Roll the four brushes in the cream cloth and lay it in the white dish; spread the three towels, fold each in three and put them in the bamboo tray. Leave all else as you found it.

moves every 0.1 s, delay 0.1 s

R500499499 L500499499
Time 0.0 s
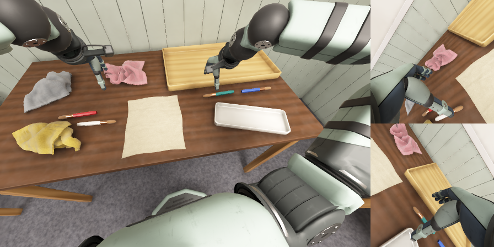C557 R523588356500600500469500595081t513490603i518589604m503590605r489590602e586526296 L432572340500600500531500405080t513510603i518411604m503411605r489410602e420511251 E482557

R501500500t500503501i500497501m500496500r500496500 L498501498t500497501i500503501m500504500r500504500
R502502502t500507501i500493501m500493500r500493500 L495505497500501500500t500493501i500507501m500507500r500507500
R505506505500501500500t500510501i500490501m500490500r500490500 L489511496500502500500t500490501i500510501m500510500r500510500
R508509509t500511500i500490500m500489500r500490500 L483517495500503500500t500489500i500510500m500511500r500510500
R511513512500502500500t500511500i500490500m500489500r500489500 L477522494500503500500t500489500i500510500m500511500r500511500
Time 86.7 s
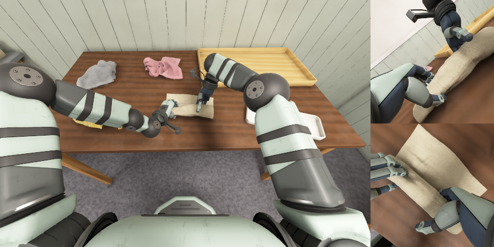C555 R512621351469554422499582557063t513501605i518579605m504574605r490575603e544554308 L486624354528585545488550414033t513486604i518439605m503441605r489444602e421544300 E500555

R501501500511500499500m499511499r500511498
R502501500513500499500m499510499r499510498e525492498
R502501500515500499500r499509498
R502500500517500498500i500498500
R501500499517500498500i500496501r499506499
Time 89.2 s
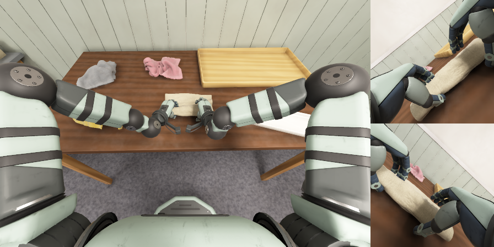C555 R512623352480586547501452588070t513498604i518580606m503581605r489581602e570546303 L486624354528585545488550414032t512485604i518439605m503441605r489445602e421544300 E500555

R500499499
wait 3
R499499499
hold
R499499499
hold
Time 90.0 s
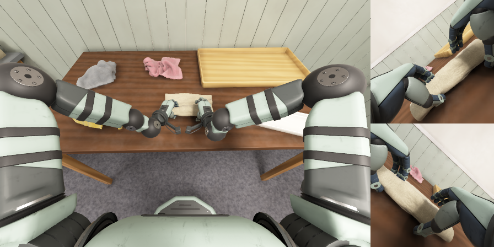C555 R512623353479585549502450587070t513498604i518580606m503581605r489581602e570546303 L486624354528585545488550414032t512485604i518439605m503441605r489445602e421544300 E500555

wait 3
R500499499
R500499500
R500499501499499500500
R499499501499498500500
hold
R500499499
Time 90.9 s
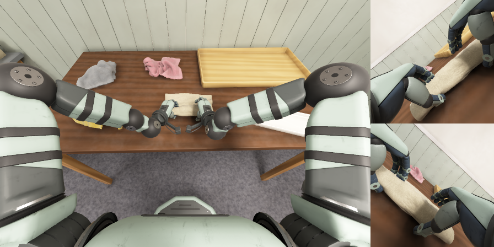C555 R512623353479585548500451587070t513498604i518580606m503581605r489581602e570545302 L486624354528585545488550414032t512485604i518439605m503441605r489445602e421544300 E500555

hold
hold
R500499500500499500500t500503500m500498500r500499500
R499499502499498500500t500506500i500496500m500495500r500495500
R499499503499497500500t500509500i500493500m500492500r500492500
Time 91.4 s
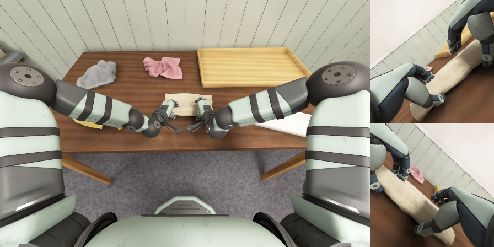C555 R512623354478585548499451587068t513499604i518580606m503580605r489581602e571544302 L486624354528585545488550414032t512485604i518439605m503441605r489445602e421544300 E500555

R500499502499497500500t500510500i500490500m500490500r500490500
R500499502499497500500t500511500i500490500m500489500r500490500
R500500502499498500500t500511500i500490500m500489500r500489500
R499500502499498500500t500506500m500496500r500495500
R500501503498498500500t500504500i500498500r500495500
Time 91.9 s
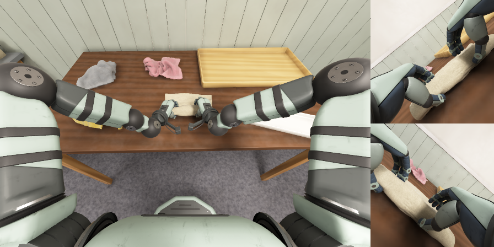C555 R512623355476586545495453588039t513514605i517566606m503565605r489565602e572542300 L486624354528585545488550414032t513485604i518439605m503441605r489445602e421544300 E500555

R500502503498499500500t500499500i500498500m500499500r500498500
R500503502498500500500t500502500i500496500m500495500r500496500
R500504501498500500500t500501500i500498500m500499500r500496500
R499503500498500500500t500507499i500496499m500499500r500495500e503504501
R500501500498500500500t500507499i500496499m500499500r500496500
